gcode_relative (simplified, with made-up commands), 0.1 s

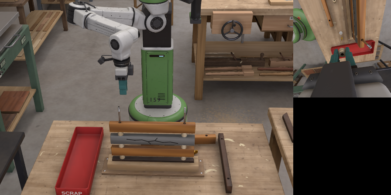R 735 -115 1089, 0 0 -100, 100 0 0, 23. Base. Camera 2206 86 1967, -85 -6 -53, -6 100 -2

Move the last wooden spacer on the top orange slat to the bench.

G91 G1 X-2.4 Y2.7 Z-22.8 A0.0 B0.0 C0.0 S0.0
